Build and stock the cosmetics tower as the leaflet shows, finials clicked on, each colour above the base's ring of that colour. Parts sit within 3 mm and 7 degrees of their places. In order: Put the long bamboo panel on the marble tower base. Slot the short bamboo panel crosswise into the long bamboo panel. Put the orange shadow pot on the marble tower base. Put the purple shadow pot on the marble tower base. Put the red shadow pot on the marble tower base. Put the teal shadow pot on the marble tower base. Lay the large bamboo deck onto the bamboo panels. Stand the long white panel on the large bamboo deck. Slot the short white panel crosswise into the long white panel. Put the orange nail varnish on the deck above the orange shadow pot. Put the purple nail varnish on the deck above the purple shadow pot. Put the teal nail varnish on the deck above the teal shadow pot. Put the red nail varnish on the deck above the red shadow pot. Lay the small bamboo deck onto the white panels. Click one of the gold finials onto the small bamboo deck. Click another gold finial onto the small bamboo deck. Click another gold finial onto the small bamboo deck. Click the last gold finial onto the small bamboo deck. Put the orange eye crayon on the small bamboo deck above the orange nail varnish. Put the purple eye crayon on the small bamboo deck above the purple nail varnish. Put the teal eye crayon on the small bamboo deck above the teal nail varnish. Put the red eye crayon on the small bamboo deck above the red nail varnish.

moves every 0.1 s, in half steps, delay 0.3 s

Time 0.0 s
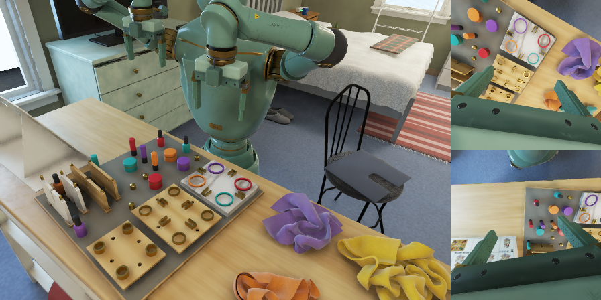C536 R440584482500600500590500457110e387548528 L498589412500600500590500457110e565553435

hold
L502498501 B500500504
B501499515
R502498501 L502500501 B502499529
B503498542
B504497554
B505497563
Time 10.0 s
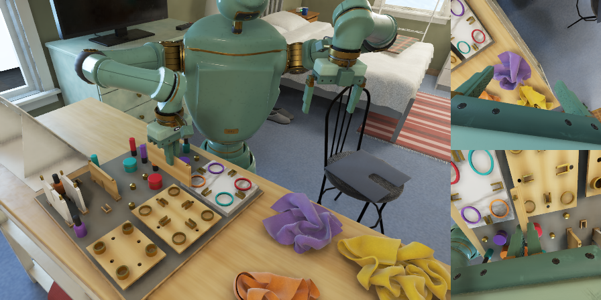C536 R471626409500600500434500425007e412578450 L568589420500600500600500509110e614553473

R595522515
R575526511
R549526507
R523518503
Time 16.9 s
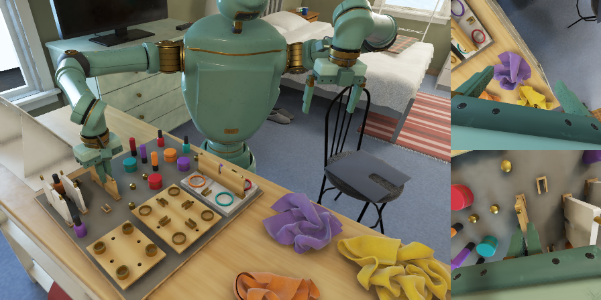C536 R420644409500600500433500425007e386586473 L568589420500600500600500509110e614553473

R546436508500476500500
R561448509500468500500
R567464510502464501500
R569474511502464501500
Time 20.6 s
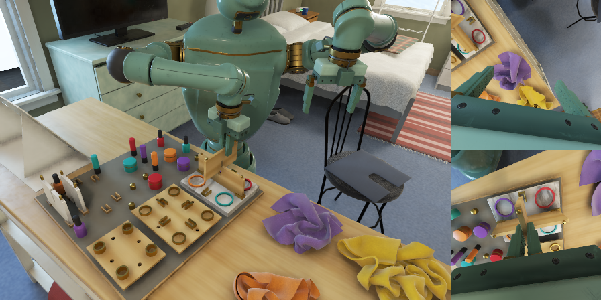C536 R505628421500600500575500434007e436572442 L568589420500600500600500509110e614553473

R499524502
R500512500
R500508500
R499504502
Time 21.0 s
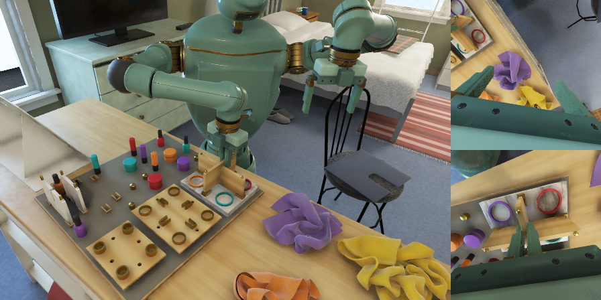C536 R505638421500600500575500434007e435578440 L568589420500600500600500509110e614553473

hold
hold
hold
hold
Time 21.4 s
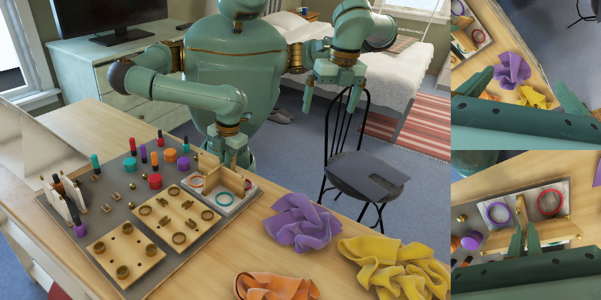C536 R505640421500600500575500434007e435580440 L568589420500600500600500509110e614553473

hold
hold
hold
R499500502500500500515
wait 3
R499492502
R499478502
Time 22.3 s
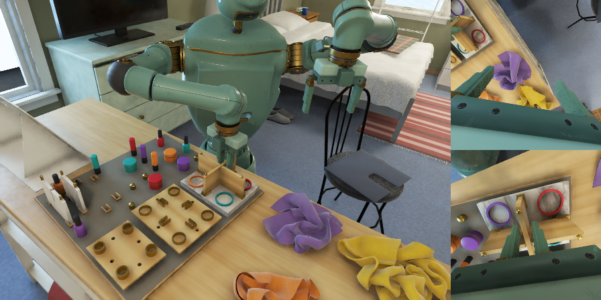C536 R505640421500600500575500434022e435580440 L568589420500600500600500509110e614553473

R497466503
R494458504
R482458512503502499534
R467462523503502497500
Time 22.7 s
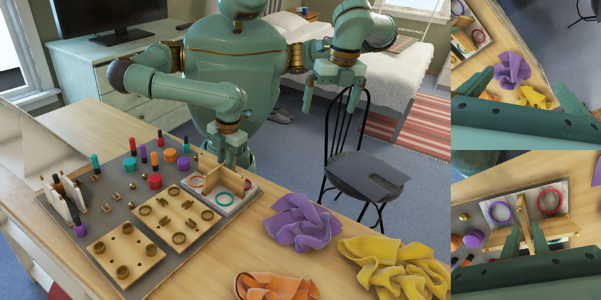C536 R505637421500600500575500434022e435579441 L568589420500600500600500509110e614553473

R449474536504502495500
R437484544507502494500
R429492549509502493500
R422498555509504493500
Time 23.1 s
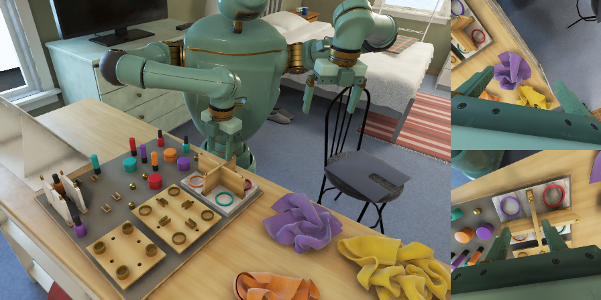C536 R500629425502600501574499433056e430574443 L568589420500600500600500509110e614553473

R417504557509504493500
R416508559509504493500
R419514556509504495500
R428522551509502495500
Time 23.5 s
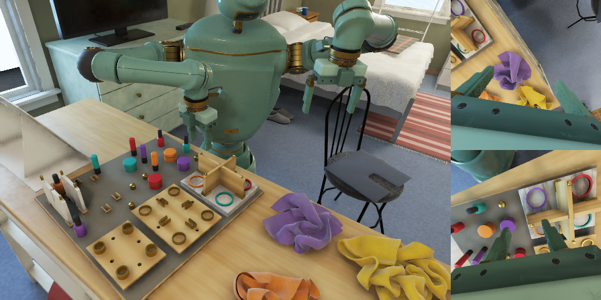C536 R484628435507600506573499431056e413576450 L568589420500600500600500509110e614553473

R437530544509502495500
R449536536506502496500
R461540527505502498500
R473542519
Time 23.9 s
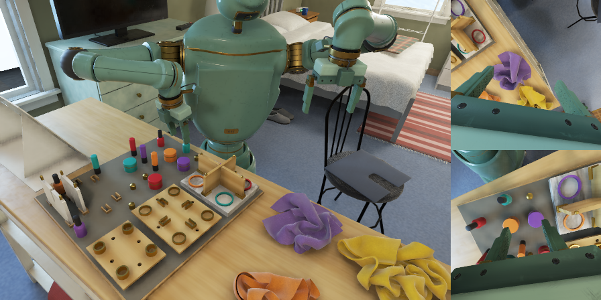C536 R467632446513599511571499430056e394581464 L568589420500600500600500509110e614553473

R484540513
R493534506500500500500
R497524503
hold
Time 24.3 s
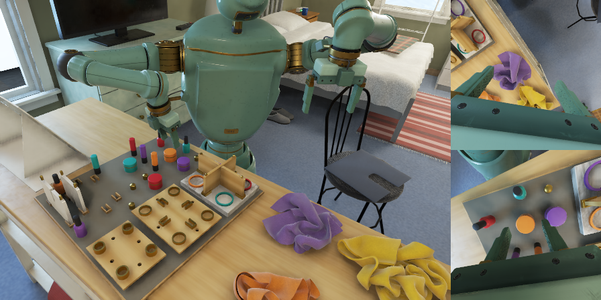C536 R460641451515598514570500429056e386586473 L568589420500600500600500509110e614553473

hold
hold
hold
hold
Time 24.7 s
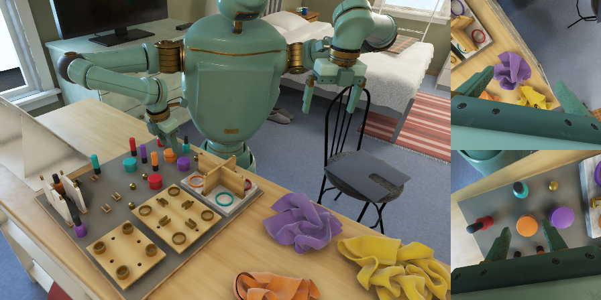C536 R459645452515598514570500429056e385588474 L568589420500600500600500509110e614553473

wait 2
R501510498
R501522498
R500534500
R499540502
R499530502
R500514500500500500460
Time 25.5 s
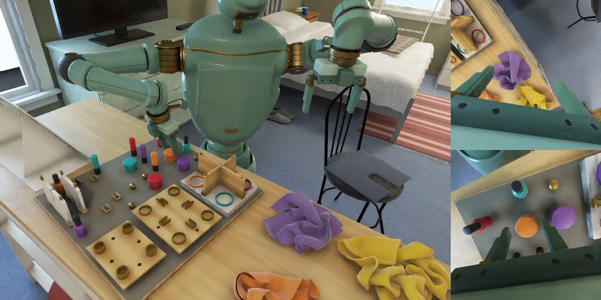C536 R459647451515598514570500429056e386589474 L568589420500600500600500509110e614553473

R500504500500500500460
R499502502500500500460
R500500500500500500490
R500500500500500500490
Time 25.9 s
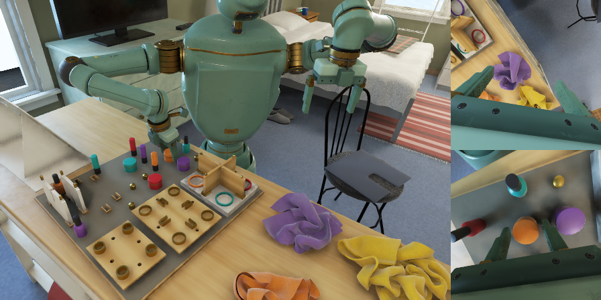C536 R459653451514598514570500429054e386591474 L568589420500600500600500509110e614553473

R500500500500500500490
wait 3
R499486502
R500468500
R503456497500502500500
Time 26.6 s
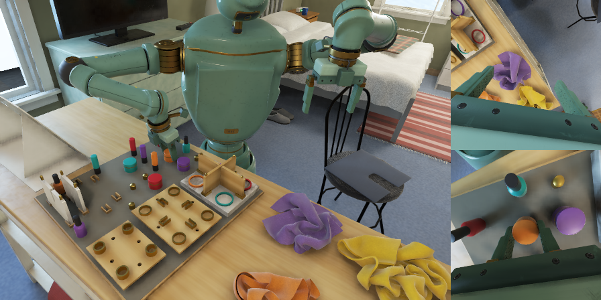C536 R459654451514598515570500429041e386591474 L568589420500600500600500509110e614553473

R508450490500504500500
R518446477500510500500
R528444464502518501500
R540444449500524500500
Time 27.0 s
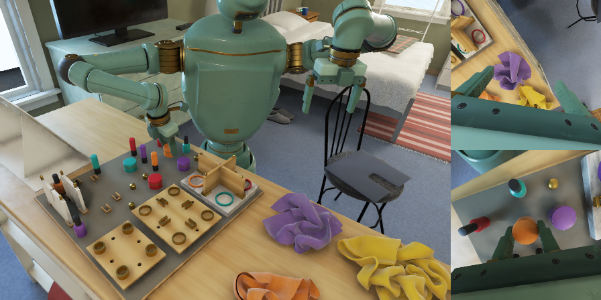C536 R459647451515598514570500428041e386590474 L568589420500600500600500509110e614553473

R549446438500528500500
R554448429500532500500e551472447
R559454423498534499500e555472449
R558476424498534499500
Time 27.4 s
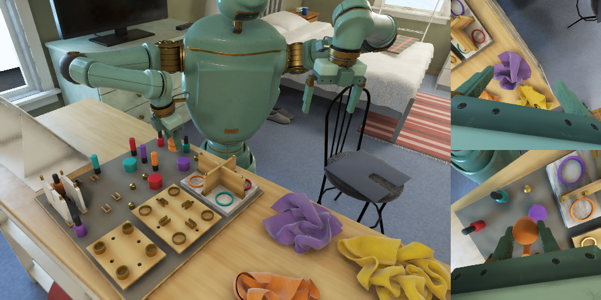C536 R466635442516598513559501419041e391585467 L568589420500600500600500509110e614553473

R554500429498532499500
R541530445498526499500
R528554464498518499500
R515562480498510499500
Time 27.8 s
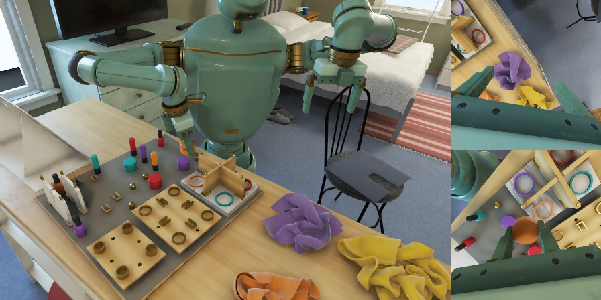C536 R479627426519598509537501407041e403580456 L568589420500600500600500509110e614553473

R506556490
R501546496
R500534500
R499520502
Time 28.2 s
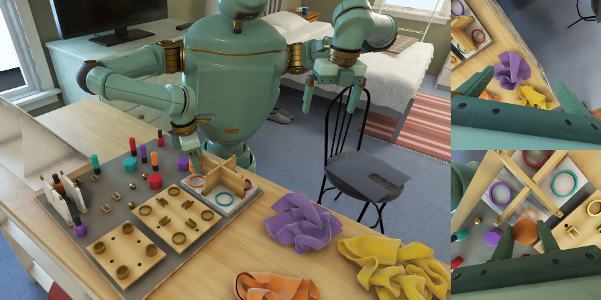C536 R484638418520598506526501403041e410585450 L568589420500600500600500509110e614553473

hold
hold
hold
R499506502
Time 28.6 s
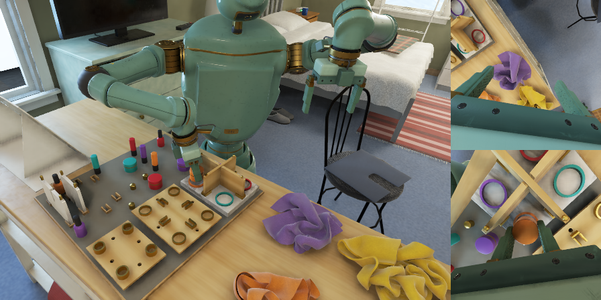C536 R484644418520598506526500403041e410589450 L568589420500600500600500509110e614553473

R499512502
R501514503
R501514503
R499512502
R500510500
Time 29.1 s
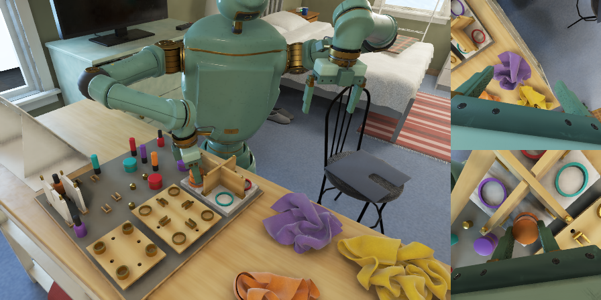C536 R484646418520598506526501403041e410590450 L568589420500600500600500509110e614553473

hold
hold
R499500502498502499515
hold
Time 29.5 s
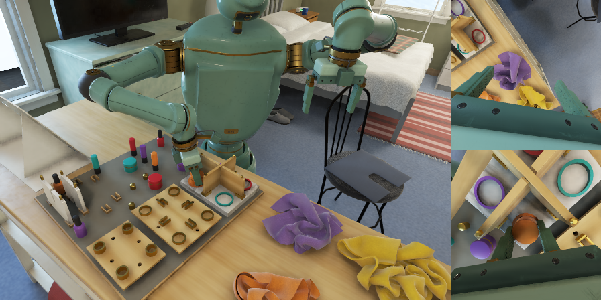C536 R484649418520598506526501403041e410592450 L568589420500600500600500509110e614553473

R499498502500500500500
R500498500
R500496500
R500488500
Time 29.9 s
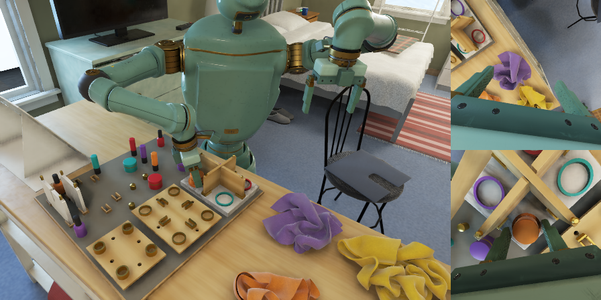C536 R484649418520598505525500403056e410592450 L568589420500600500600500509110e614553473

R500476500
R500468500
R499464502
R499460502
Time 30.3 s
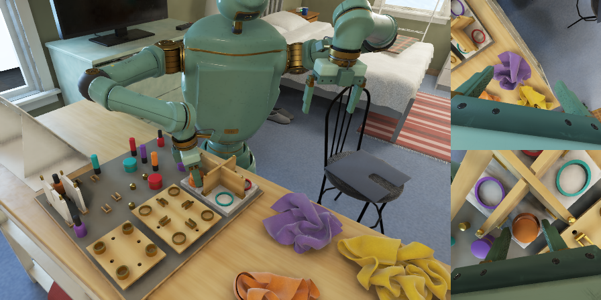C536 R484647418520598505525500403056e410591450 L568589420500600500600500509110e614553473

R499456502
R498452506501500503500
R492452514500502504500
R483464532499506508500
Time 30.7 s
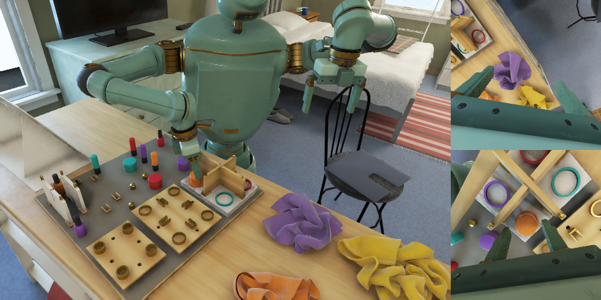C536 R484639418520598505525500403056e410587450 L568589420500600500600500509110e614553473

R473480545497510512500
R468498552497512514500
R470512553497512514500
R472522549497512514500
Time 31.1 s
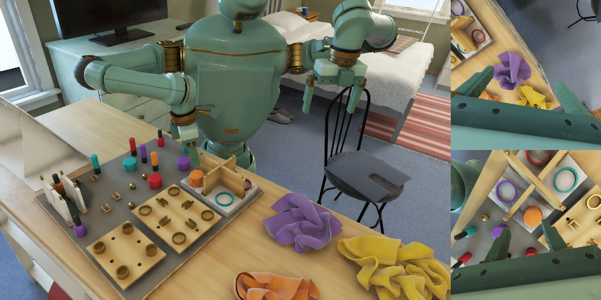C536 R482631423516599504522500403056e408582451 L568589420500600500600500509110e614553473

R474526543499510513500
R479528537500508511500
R484530530499506508500
R488532523500504506500
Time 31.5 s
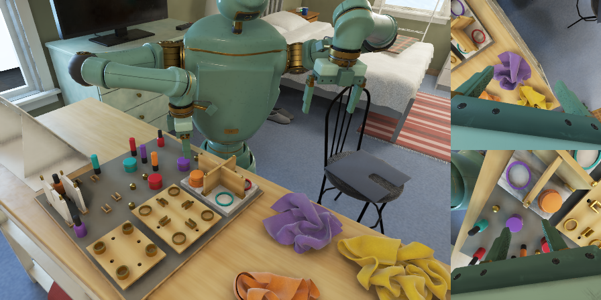C536 R475634433506600500513499401056e403581455 L568589420500600500600500509110e614553473

R491532516500504504500
R494528509
R498524506
R499514504
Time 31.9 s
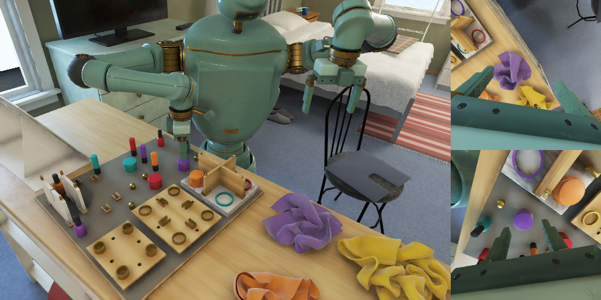C536 R472641439501600500509500400056e401583456 L568589420500600500600500509110e614553473

hold
hold
R501512503
R499528502
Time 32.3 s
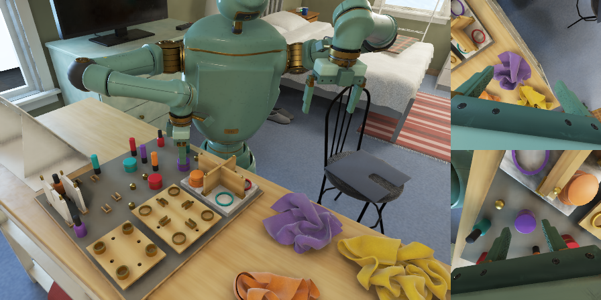C536 R471645439500600500508500400056e401586456 L568589420500600500600500509110e614553473

R499534502
R499532502
R502522501
R500510500498500499460
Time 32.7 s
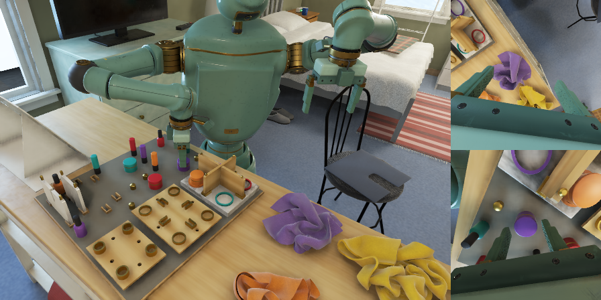C536 R471648440500600500508500400056e401587456 L568589420500600500600500509110e614553473

R499504502498500499460
R499502502500500500460
R499502502500500500490
R499502502500500500490
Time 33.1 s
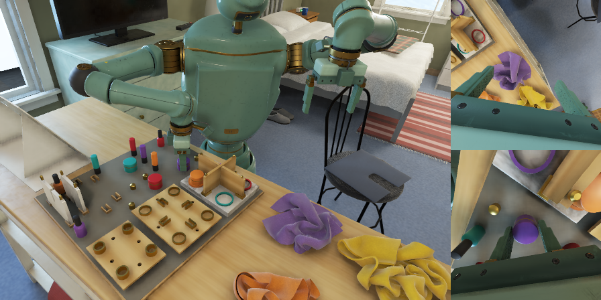C536 R471653439500600499508499400041e401590456 L568589420500600500600500509110e614553473

R499502502500500500490
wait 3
R499480502
R500458500
R503432499
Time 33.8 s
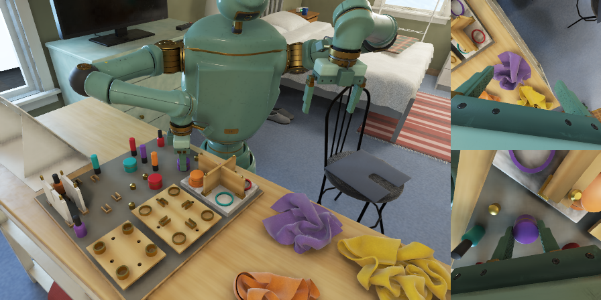C536 R471653439500600499508499400041e401590456 L568589420500600500600500509110e614553473

R510416497500498500500
R523408496500490500500
R540412492500484500500
R563434489500476500500
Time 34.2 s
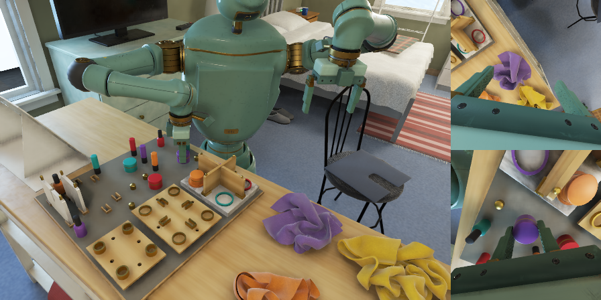C536 R472643439501600499508499400041e401586457 L568589420500600500600500509110e614553473

R581462485500470500500
R588500484500468500500
R581534485500470500500
R556562490498478499500
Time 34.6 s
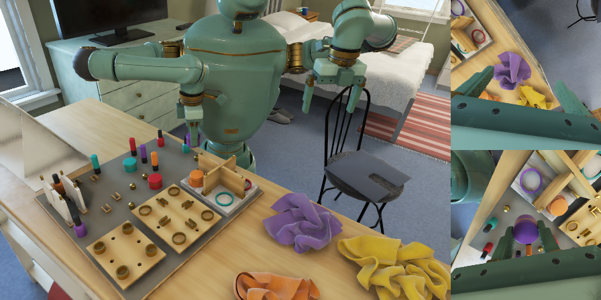C536 R482627437501600499523499403041e409576452 L568589420500600500600500509110e614553473

R531574493499488497500
R512568496
R504552500
R501526503498500499500
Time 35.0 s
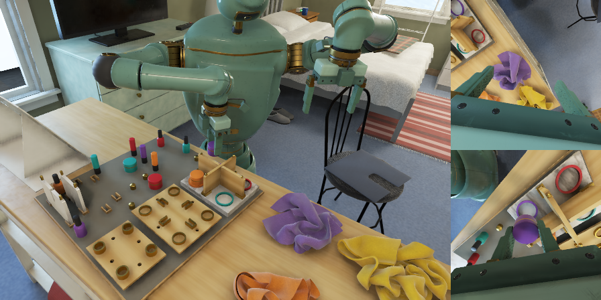C536 R497635434500600499541499409041e425577444 L568589420500600500600500509110e614553473

R499508502
hold
hold
R499510502
